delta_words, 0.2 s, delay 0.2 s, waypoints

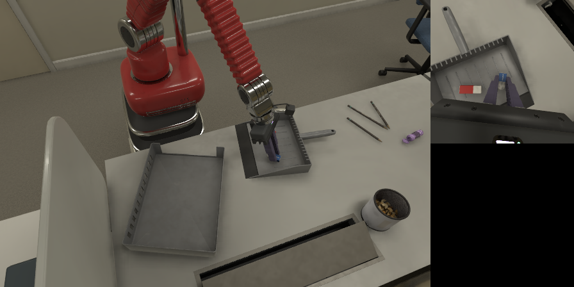R 186 760 531, 31 94 -15, -44 0 -90, 19. Camera 791, -2 79 61, 100 2 0

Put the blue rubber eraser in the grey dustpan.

R right 1 down 7 away 1 tipaway 0 open 27
